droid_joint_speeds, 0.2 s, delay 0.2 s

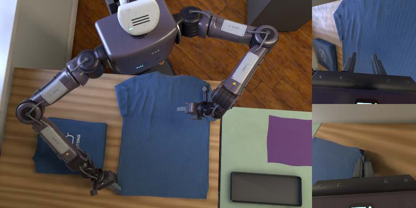R joints 92 79 -119 94 -9 6 -67, 608 -387 836, 74 31 -60, 7 -92 -39, 3. L joints 104 48 -95 113 -68 38 133, 390 65 970, -29 -49 -82, 42 70 -57, 38. Torso joints 649. Base. Camera 451 -114 2074, -13 7 -99, 41 91 1

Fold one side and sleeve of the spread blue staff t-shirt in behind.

[-0.02, 0.25, 0.02, 0.16, 0.00, -0.12, 0.01, 1.00, 0.00, 0.00, 0.00, 0.01, 0.00, 0.00, 0.01, 0.65, 0.000, -0.019, -0.041, 0.17]
